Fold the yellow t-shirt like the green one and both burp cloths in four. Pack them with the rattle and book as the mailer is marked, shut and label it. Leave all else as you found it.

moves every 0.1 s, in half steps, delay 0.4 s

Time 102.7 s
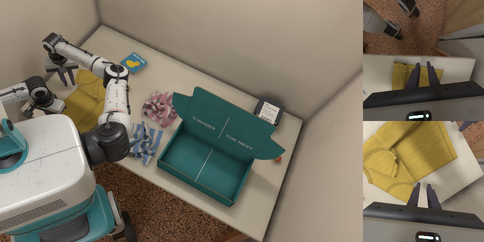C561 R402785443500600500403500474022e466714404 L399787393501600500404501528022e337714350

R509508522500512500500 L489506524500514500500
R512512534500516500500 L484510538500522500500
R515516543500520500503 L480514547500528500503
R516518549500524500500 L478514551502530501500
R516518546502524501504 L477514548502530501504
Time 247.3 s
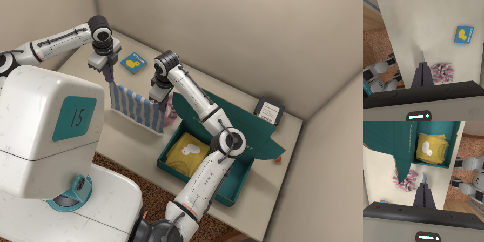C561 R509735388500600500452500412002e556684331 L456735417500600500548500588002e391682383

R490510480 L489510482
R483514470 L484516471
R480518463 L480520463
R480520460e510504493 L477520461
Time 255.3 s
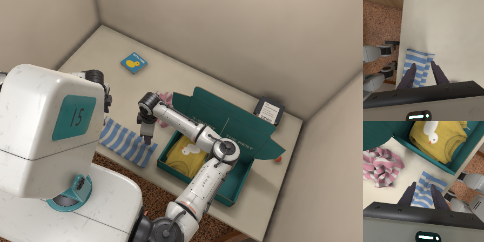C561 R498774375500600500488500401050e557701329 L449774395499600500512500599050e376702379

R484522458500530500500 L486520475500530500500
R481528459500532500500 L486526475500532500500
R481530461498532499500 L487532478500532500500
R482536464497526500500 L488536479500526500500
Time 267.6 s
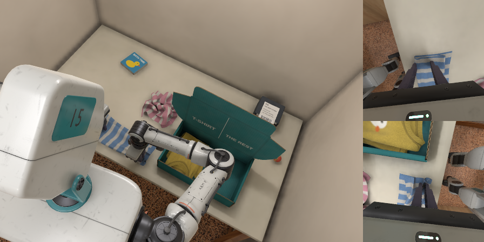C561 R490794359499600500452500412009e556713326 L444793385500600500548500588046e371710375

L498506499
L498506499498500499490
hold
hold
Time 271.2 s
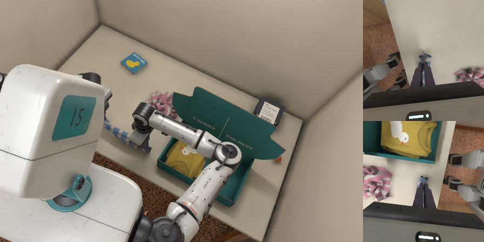C561 R495770368500600500452500412004e559701328 L449770394500600500548500588006e375700379

hold
hold
L500500500
hold
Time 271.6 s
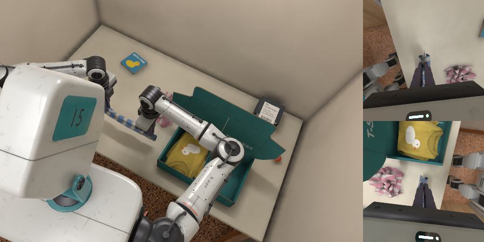C561 R499761375500600500452500412004e559697329 L452762400500600500548500588006e379696381

hold
hold
hold
hold
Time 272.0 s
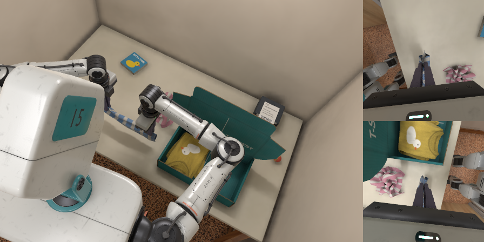C561 R499761375500600500452500412004e559697329 L452761400500600500548500588006e380695381

hold
R510482520e498486503 L509484519
R517472530e496478505 L516472529
R496498492e500496500 L496498492
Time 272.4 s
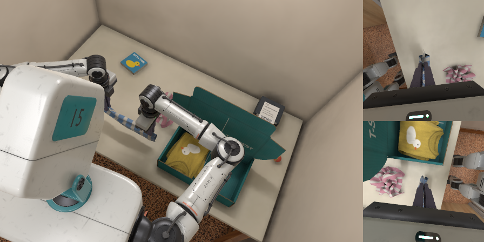C561 R499761375500600500452500412004e559697329 L452761400500600500548500588006e380695381

R476526455e508514493 L476526455
R494506488 L493506490
R520476537 L520476537
R507496510 L507494510
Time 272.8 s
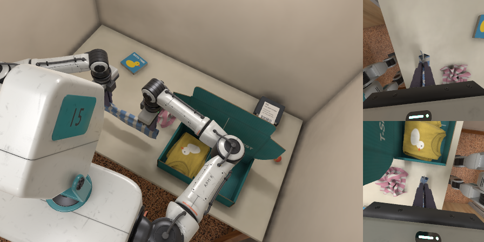C561 R500759376500600500452500412004e559695329 L453759402500600500548500588006e381694381

R480528460 L477526461
R484520471 L481522471
R504500511 L506502509
R512498521 L513498519
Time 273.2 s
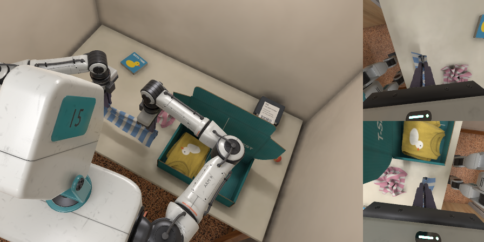C561 R501758378500600500451500413004e558694330 L454758403500600500548500588006e381694381

hold
R498498499
hold
hold
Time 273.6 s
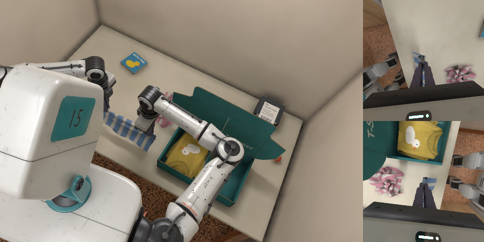C561 R499762375500600500452500413004e559696329 L452762400500600500548500588006e379696381

hold
L500500500
hold
hold
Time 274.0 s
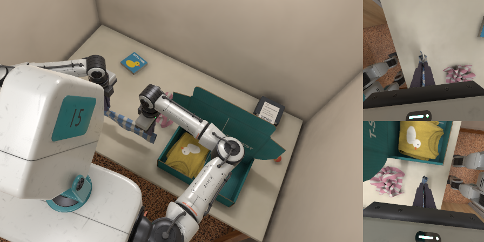C561 R499761375500600500452500412004e559696329 L452761400500600500548500588006e380696381

hold
hold
hold
hold
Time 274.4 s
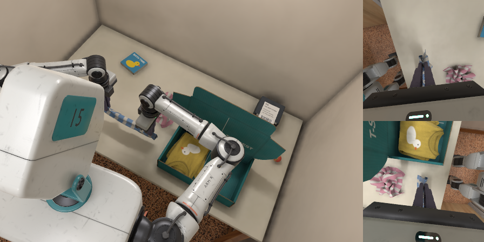C561 R499761375500600500452500412004e559696329 L452761400500600500548500588006e380696381

hold
hold
hold
hold
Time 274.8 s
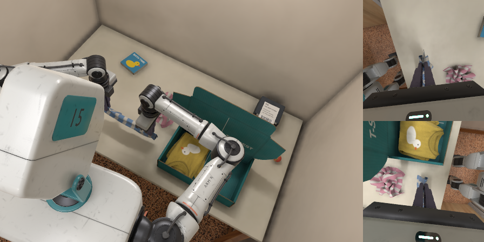C561 R499761375500600500452500412004e559696329 L452761400500600500548500588006e380696381

hold
hold
hold
hold
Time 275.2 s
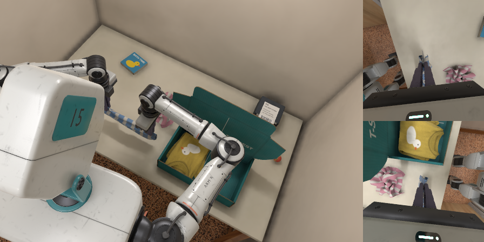C561 R499761375500600500452500412004e559696329 L452761400500600500548500588006e380696381

hold
hold
hold
hold
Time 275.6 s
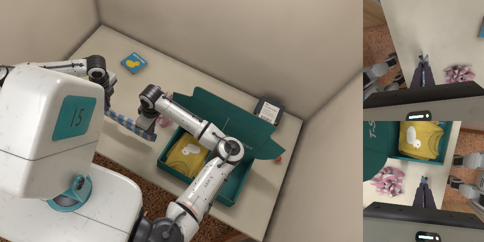C561 R499761375500600500452500412004e559696329 L452761400500600500548500588006e380696381

hold
hold
hold
hold
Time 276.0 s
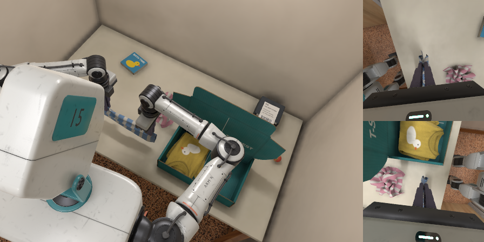C561 R499761375500600500452500412004e559696329 L452761400500600500548500588006e380696381

hold
hold
hold
hold
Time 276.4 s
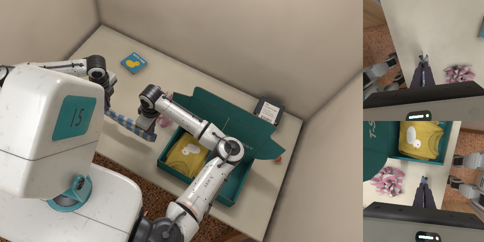C561 R499761375500600500452500412004e559696329 L452761400500600500548500588006e380696381

hold
hold
hold
hold
